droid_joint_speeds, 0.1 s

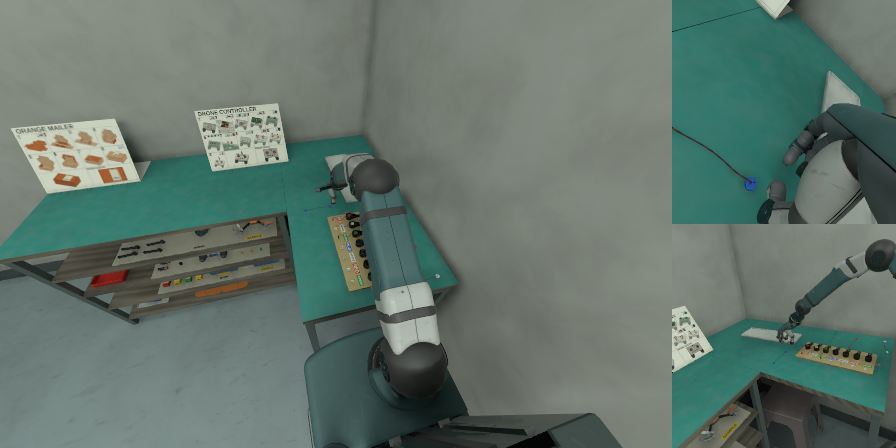R joints 3 53 76 16 2, 757 -18 44, -4 3 -100, 100 -8 -4, 10, tips 18 29 107, 17 65 108, 6 43 74. Torso joints 618. Base. Head -14 49. Camera 15 153 746, 64 -16 -75, -25 -97 0

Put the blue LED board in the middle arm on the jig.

[-0.03, 0.22, -0.05, -0.17, -0.01, 0.89, 0.000, 0.000, 0.000, 0.000, 0.000, 0.000, 0.000, 0.000, 0.000, 0.000, 0.000, 0.000, 0.00, 0.00, 0.00]
